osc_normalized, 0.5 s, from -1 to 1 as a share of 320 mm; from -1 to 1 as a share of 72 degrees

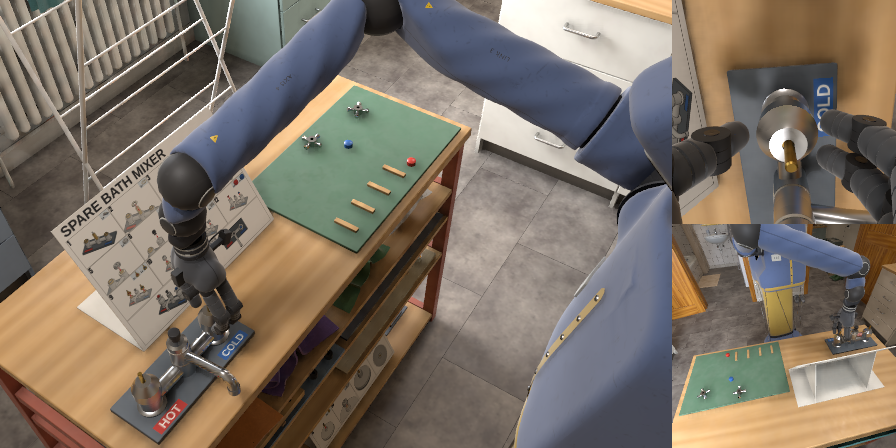R 767 135 94, -3 1 -100, -98 21 3, 54, tips 0 -39 176, 15 38 178, -15 38 178. Base. Camera 175 694 1192, 33 -58 -74, -88 -48 -1

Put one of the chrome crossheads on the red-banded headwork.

[-0.001, 0.000, 0.071, 0.000, 0.000, 0.000, 0.26, 0.000, 0.000, 0.000, 0.000, 0.000, 0.000, 0.000, 0.000, 0.000, 0.000, 0.000, 0.000]
